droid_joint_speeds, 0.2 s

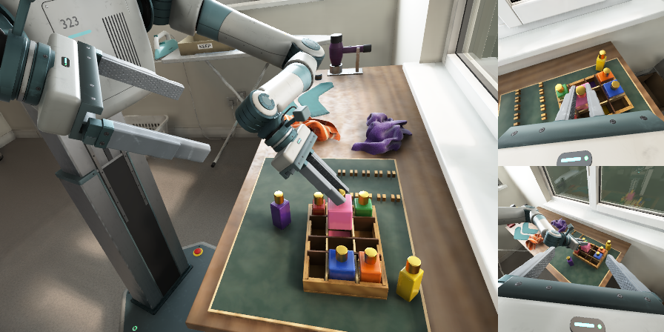R joints 46 57 -22 141 -90 73 29, 475 -162 459, 36 71 -60, 74 -61 -28, 128. L joints 58 27 -86 118 -164 95 91, 619 85 164, 68 6 -73, 9 -100 -1, 23. Torso joints 810. Camera 775 -442 636, -49 67 -56, 85 50 -15

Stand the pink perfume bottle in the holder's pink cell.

[-0.01, 0.00, 0.00, 0.00, 0.00, -0.01, 0.00, 0.00, 0.10, 0.00, -0.19, -0.04, 0.03, -0.08, 0.15, 0.90, 0.002]
